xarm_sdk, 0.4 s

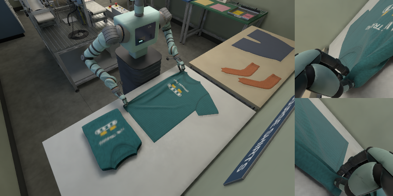R 273 -355 32, 32 0 -95, 95 0 32, 1, tips 15 36 102, 18 50 105, 4 49 104. L 272 274 32, 32 0 -95, -95 0 -32, 0, tips 16 -36 103, 20 -49 105, 3 -47 104. Base. Camera 884 -634 928, -48 39 -78, 63 78 0
right.set_servo_cartesian([272.9, -355.0, 32.1, 161.2, 0.0, 90.0])
right.set_gripper_position(8)
right.move_thumb(14.6, 36.1, 102.1)
right.move_index(18.0, 49.8, 104.8)
right.move_middle(4.2, 49.0, 104.4)
left.set_servo_cartesian([272.0, 273.6, 32.1, -161.2, 0.0, -90.0])
left.set_gripper_position(0)
left.move_thumb(15.7, -36.0, 103.0)
left.move_index(19.8, -48.9, 105.3)
left.move_middle(2.8, -47.4, 104.4)
base.move(0.0, 0.0, 0.0)

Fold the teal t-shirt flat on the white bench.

right.set_servo_cartesian([301.5, -357.1, 70.3, 164.8, 0.1, 89.9])
right.set_gripper_position(0)
right.move_thumb(16.6, 59.4, 89.1)
right.move_index(16.5, 30.4, 95.5)
right.move_middle(4.3, 40.2, 100.1)
left.set_servo_cartesian([301.0, 275.7, 70.5, -164.7, -0.1, -89.9])
left.move_thumb(16.8, -61.6, 88.8)
left.move_index(16.0, -29.1, 95.7)
left.move_middle(3.8, -37.8, 99.5)
